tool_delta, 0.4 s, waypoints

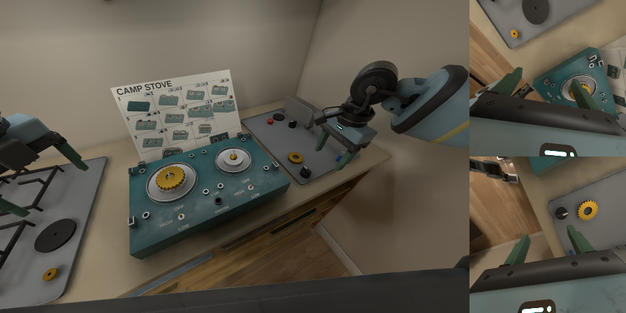R 279 332 322, -1 100 -2, -31 2 95, 74. L -347 252 169, 0 100 0, 34 0 94, 96. Base. Head -4 46. Camera 474, 0 72 70, 100 0 0

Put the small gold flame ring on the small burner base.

R492624585499500501500 L500500500 B500500500
